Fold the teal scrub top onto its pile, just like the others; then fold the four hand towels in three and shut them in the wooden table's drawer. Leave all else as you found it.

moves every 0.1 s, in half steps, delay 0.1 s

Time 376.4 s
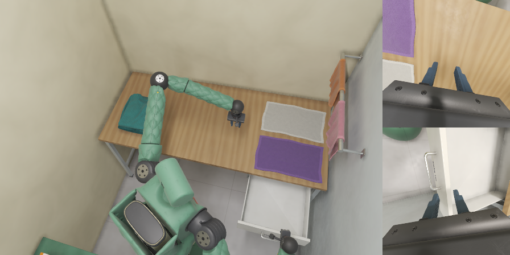C557 R602964351501593536509464593035e546924218 L541914516500600500404500527041e423818540

R528490565485486499500
R522490560488488498500
R516490550489490499500
R509490534491492500500
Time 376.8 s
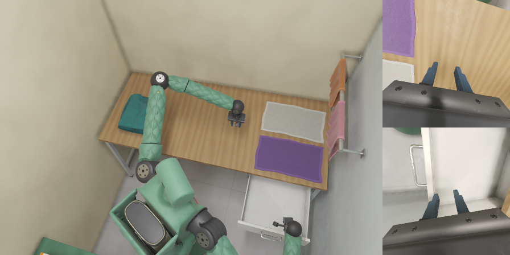C557 R607963363500596527500473596035e575905228 L541914516500600500404500527041e423818540

R504492523
R501492523498496499500
R500494521496494500500e567400539
R506492510494496499500e558404536
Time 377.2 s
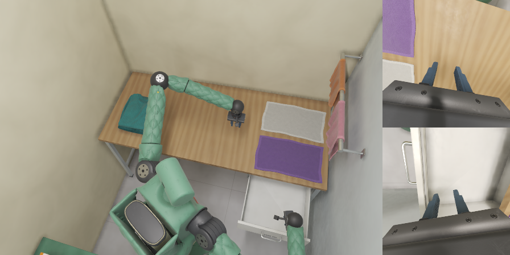C557 R609963370499598522496478597035e588888235 L541914516500600500404500527041e423818540

R507492504496498500500
R503492511496496500500
R500488525496490500500e491654529
R499484536494484499500e496662548
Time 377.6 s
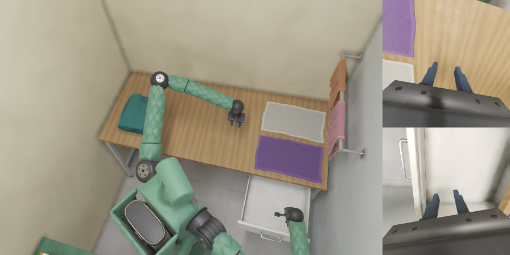C557 R610961374498598518492482598035e590896239 L541914516500600500404500527041e423818540

R497482544492480498500e508640564
R488476551491476495500e521608578
R481468556491472495500e529584584
R469460561491468495500e534572592
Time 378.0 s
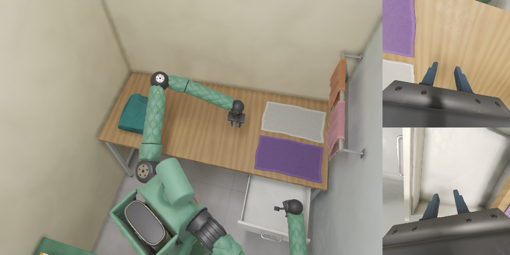C557 R609958383498599513477487596035e593918254 L541914516500600500404500527041e423818540

R459456562490466497500e537566600
R452452558492468498500e535556603
R450452555493470496500
R450456550493474496500e539516587
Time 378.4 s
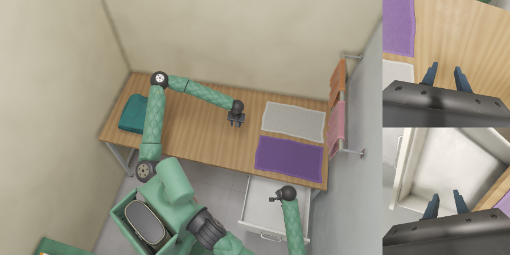C557 R600948396498600506454494588035e600929274 L541914516500600500404500527041e423818540

R452460542494478499500e544484574
R459466533494482499500e542468557
R465472526496486498500e534468546
R474478518498490499500e525476534
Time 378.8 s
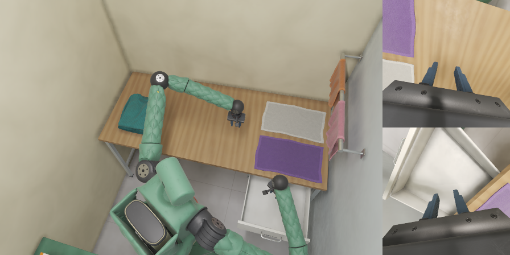C557 R590940405500600500439500579035e609923286 L541914516500600500404500527041e423817540

R485486510499494502500e515484522
R493492505e509490516
R495496502
hold
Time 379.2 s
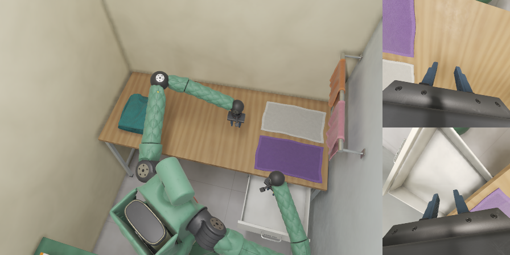C557 R588939406500600500437500578035e611920288 L541914516500600500404500527041e423818540

hold
R495496509501498498500e505502516 L504502502
R493496521499494497500e512496532 L512508502
R488498539498490499500e523484549 L529518502
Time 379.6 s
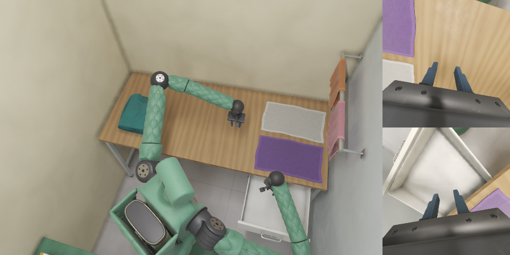C557 R588939408500600500436500577035e612919290 L542914516500600500404500527041e424818540

R484500555498486499500e531474565 L544528503499500497497
R479502571499482497500e535464581 L556538506
R475504582499478497500e538454594 L564544508500500496500
R474506586499474497500e535448603 L567550507498500495500
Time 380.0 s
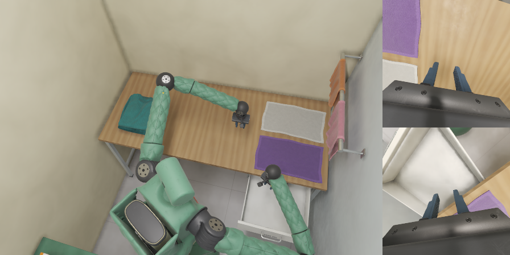C557 R584940423502600499426502567035e619910307 L555923517501600499404501527038e437823540

R475508582499474497500e521478598 L565548506498500495500
R475510580499474497500e508506598 L563546505500500496500
R478516574499474497500e505504591 L559548505500500496500
R480516569499474497500e503500582 L554548505499500493500
